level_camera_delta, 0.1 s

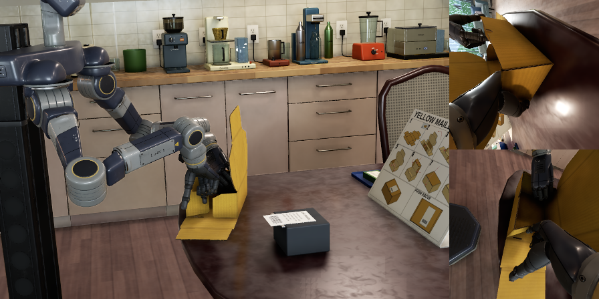R -105 559 1651, -17 98 -11, 45 18 88, 71, tips 15 -12 123, 15 104 124, 6 44 74, -10 40 66, -21 39 60. L 6 597 1891, 67 74 4, 12 -17 98, 5, tips 13 -38 123, 20 -59 124, 4 -59 124, -12 -58 120, -28 -59 109. Base. Camera 1368, -1 24 97, 100 4 0

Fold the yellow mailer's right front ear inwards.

R485502530505500510501i500502499m500500500l500500500 L502509502501500498495t504485495i500507498m500502499r500500500l500500500 B500500500
